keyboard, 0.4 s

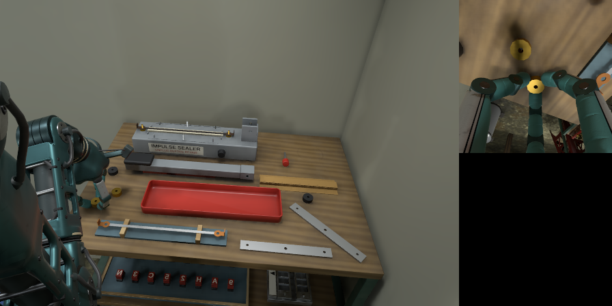R -289 559 502, 0 100 0, -13 1 -99, 18, tips 0 -17 152, 15 9 153, -15 9 153. Base. Camera 574, 2 63 78, 100 -4 0

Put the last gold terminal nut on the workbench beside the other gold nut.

> a1 x1 thumb 0 -6 2 index 8 3 3 middle -8 4 3
